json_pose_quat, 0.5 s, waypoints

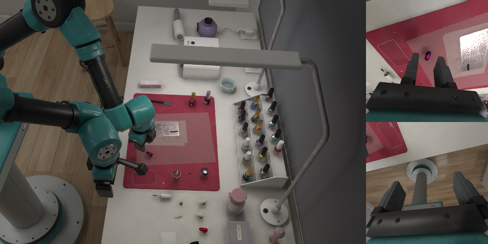R 558 -189 247, 0 0 -100, 0 -100 0, 94. L 618 37 83, 2 -1 -100, 38 93 0, 32. Camera 742 -639 1136, 1 60 -80, 100 6 6
{"right": {"position": [0.558, -0.189, 0.247], "rotation": [0.000, -1.000, 0.000, 0.000], "gripper": 0.094}, "left": {"position": [0.618, 0.037, 0.083], "rotation": [0.009, 0.191, 0.981, -0.001], "gripper": 0.032}}

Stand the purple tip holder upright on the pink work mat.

{"left": {"position": [0.628, 0.045, 0.064], "rotation": [0.001, 0.235, 0.972, -0.002]}}
